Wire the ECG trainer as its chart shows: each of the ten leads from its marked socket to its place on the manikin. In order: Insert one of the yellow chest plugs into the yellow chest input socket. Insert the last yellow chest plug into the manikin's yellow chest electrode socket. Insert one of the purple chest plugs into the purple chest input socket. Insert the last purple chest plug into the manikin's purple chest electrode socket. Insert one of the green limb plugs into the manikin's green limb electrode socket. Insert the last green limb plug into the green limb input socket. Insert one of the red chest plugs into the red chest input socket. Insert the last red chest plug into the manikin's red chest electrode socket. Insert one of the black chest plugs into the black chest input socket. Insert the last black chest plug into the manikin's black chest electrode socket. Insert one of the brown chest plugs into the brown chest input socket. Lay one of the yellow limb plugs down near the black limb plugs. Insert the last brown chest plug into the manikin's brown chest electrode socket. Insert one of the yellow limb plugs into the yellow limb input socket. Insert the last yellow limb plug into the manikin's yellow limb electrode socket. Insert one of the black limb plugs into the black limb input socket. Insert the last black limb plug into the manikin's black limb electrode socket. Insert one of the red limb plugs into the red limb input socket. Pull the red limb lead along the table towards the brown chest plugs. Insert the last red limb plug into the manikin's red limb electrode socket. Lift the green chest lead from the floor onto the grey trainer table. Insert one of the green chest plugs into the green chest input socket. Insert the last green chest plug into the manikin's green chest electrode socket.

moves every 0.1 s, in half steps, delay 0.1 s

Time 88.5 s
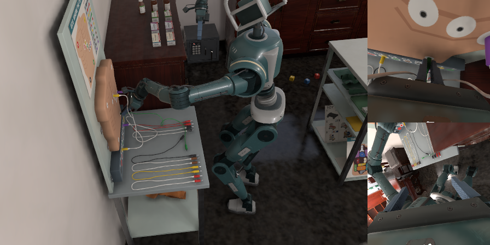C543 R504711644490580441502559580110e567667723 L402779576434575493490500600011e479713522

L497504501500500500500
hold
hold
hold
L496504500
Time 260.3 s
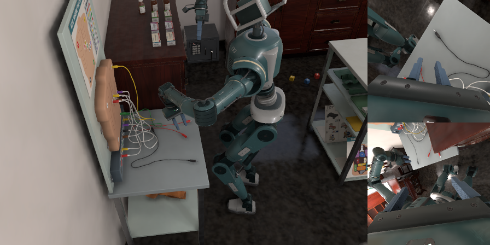C543 R503711644490580441502559580110e567667724 L482782542535593489421522443040e505709490

L526580439467430472500
L521580444462434472500
L517580448459438471500
L511576461461448476500
L506570474469460482500e469542531
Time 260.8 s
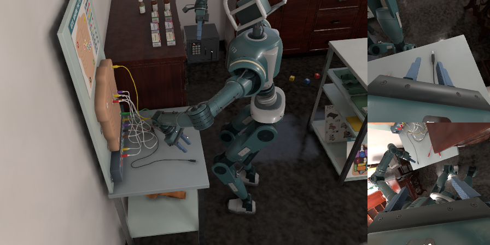C543 R503711644490580441502559580110e567667724 L487803529563576488472508404040e498717495

L504556487480476490500e479540523
L504540493491490496500e492530512
L498522499e497518505
hold
hold
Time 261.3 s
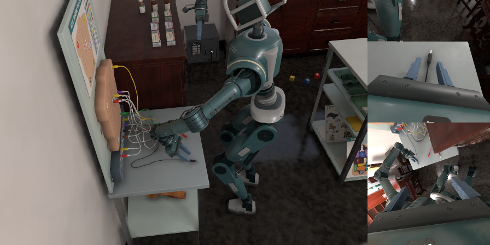C543 R503711644490580441502559580110e567667724 L487812527569572488483500402040e495724498

L500500500
hold
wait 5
L513502495498500499479
L524504492498502499500
L524506492500504500500
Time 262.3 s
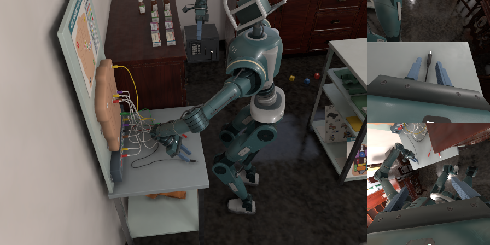C543 R503711644490580441502559580110e567667724 L490812526569572487482500402028e497724497

L516508495
L511512496
L511518496
L507520499
L502516501
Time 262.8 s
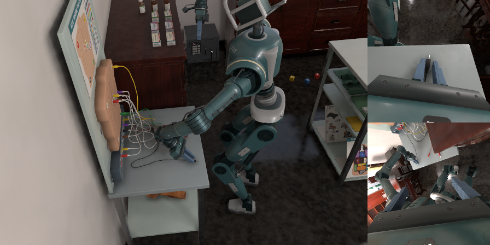C543 R503711644490580441502559580110e567667724 L493816525568572487481500402019e498725497

L500508500
hold
hold
L500502500
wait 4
L500502500499500502481
hold
L501502498500500500500
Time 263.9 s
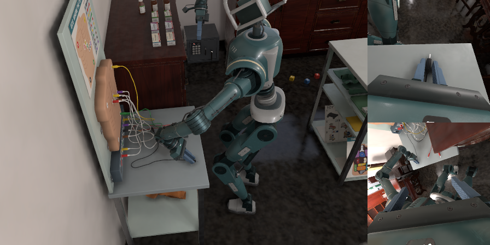C543 R503711644490580441502559580110e567667724 L493816526568572487481500402012e497725497

hold
L499496497
L498474499
L496444503505506503500
L486410506517520511500
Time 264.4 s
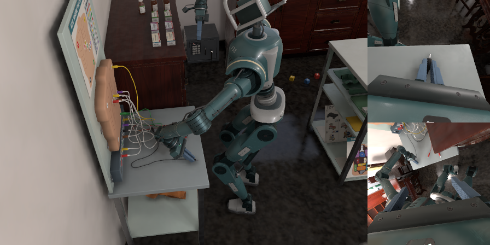C543 R503711644490580441502559580110e567667724 L492811525567573486479501402011e499723495

L476392508530536517500
L468392511539552524500
L464402514542564528500
L460410514539574530500
L457414514534578530500
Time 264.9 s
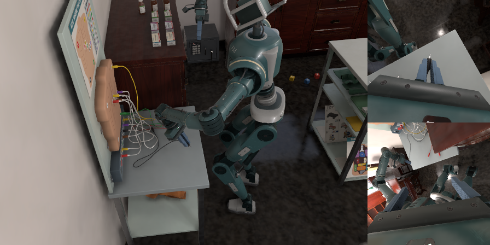C543 R503711644490580441502559580110e567667724 L484785528542590487434520428011e513714484

L456418516529580532500
L456422516522582531500
L455422518517584533500
L454420520511584532500
L454418520504584533500
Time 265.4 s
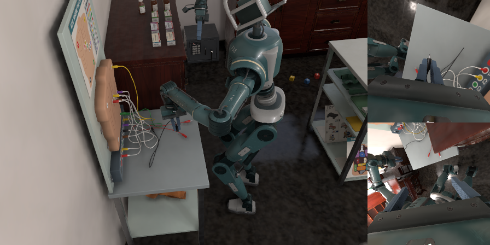C543 R503711644490580441502559580110e567667724 L471761533500599488400501505011e519712481

L456414521497584534500
L455412522490582533500e498482504
L456410525484578532500e493476505
L456406525480574532500
L458402526475572532500
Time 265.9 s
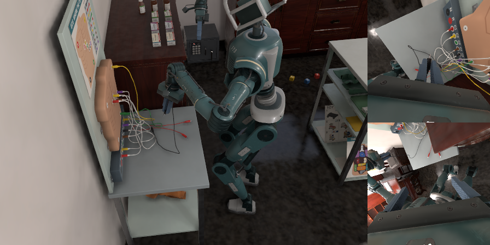C543 R503711644490580441502559580110e567667724 L460740539467594490427481566011e518707482

L458394526471570532500
L460384527467564530500
L462374528466558528500
L466370528470548525500e474452525
L471372522474536521500e477446529
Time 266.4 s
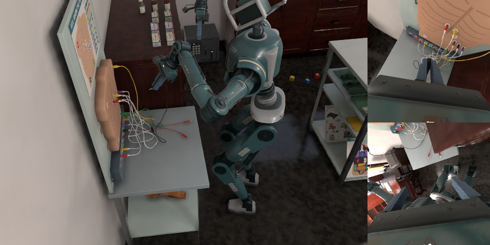C543 R503711644490580441502559580110e567667724 L449705546437577493481494598011e511698488

L479380519481524515500e480444530
L487398513489512508500
L494410508496506504500
L497416505
L501418503499500502500
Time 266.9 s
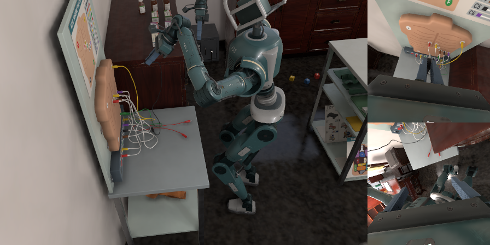C543 R503711644490580441502559580110e567667724 L447682549432573493490500600011e506685495

L504422500500500504500
L507428499498500508500e513460515
L510424494498500513500e521458511
L515420492498498517500e521464508
L518422491498500521500e518474504
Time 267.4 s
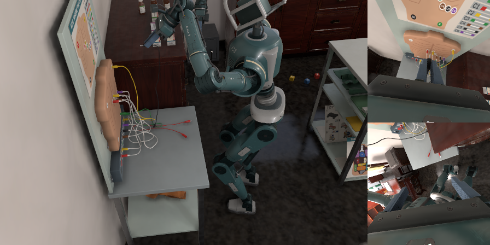C543 R503711644490580441502559580110e567667724 L449661548427568492490500599011e509675500

L521424488499500524500
L524424483497500528500
L528426480496500530500
L532428480496500530500
L530436479498500526500
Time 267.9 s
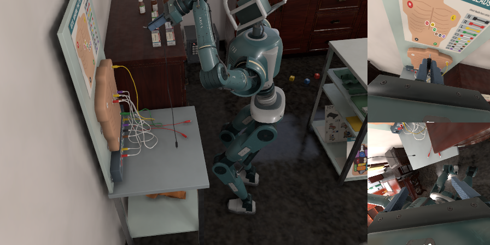C543 R503711644490580441502559580110e567667724 L457640544411545491490500600011e514671499

L523454485499500520500
L512482488
L505518494501498494500
L497558492503498477500e500512491
L488602483504500460500e497528483
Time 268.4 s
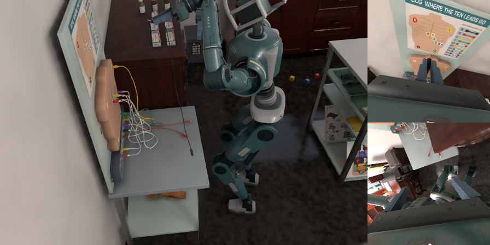C543 R503711644490580441502559580110e567667724 L459641541412546491489500599011e515672497

L484632470504502451500e494548472
L478648460504502455500e496566462
L478650455503500466500e504578455
L481646453501500480500e520588450
L481648453500500491500
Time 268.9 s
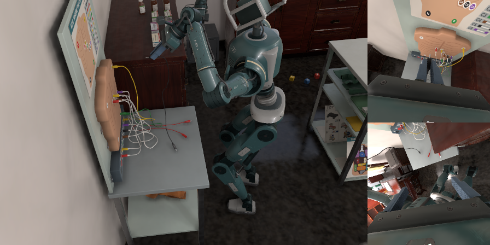C543 R503711644490580441502559580110e567667724 L453682530432573493490501599011e517691487

L480648454
L481650457
L480652459
L482652460
L481650462
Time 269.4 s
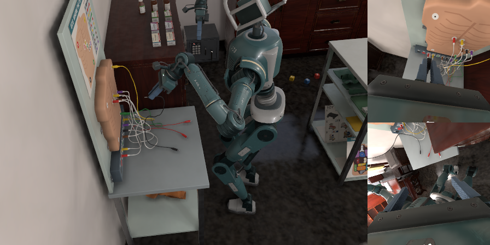C543 R503711644490580441502559580110e567667724 L448722519432573493490500600011e532715477

L479650465e563548491
L478652467e551538496
L478652469e539522497
L475654470498498499500e516506499
L470654471e491494500
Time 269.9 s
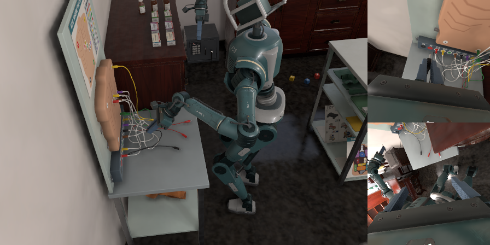C543 R503711644490580441502559580110e567667724 L443758511433574493490500599011e544723475

L462650472499500502500e463474502
L454646471e434464507
L441638475
L426624479
L416588485e389500543
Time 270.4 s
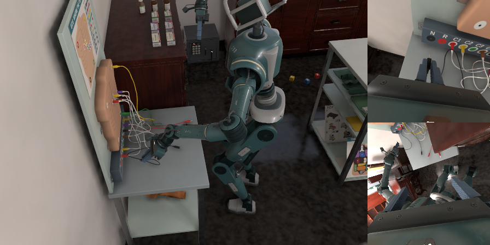C543 R503711644490580441502559580110e567667724 L428799504432573493490500599011e524716479

L416550489e410512542
L432520493e442512531
L454502497e468510520
L478496500
hold
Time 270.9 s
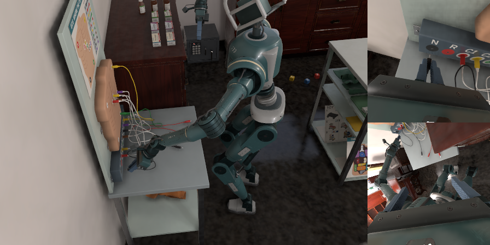C543 R503711644490580441502559580110e567667724 L416803503432573493489500599011e511719486

hold
hold
hold
hold
hold
